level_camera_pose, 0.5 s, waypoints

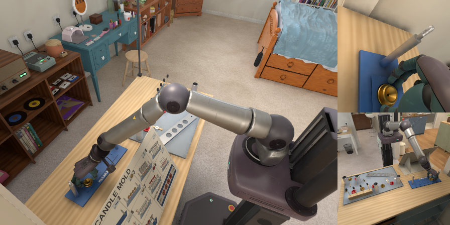R -295 858 418, -7 100 3, -83 -4 -56, 39, tips 15 20 125, 24 73 125, 6 74 125, -10 41 65, -22 40 59. Base. Camera 891, 5 70 72, 100 -8 0
R426714355493600503417496444039t500500500i500500500m500500500r500500500l500500500 B500500500

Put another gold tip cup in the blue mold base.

R428700358493600503417496444042t500498500i500502500m500502500l500500501
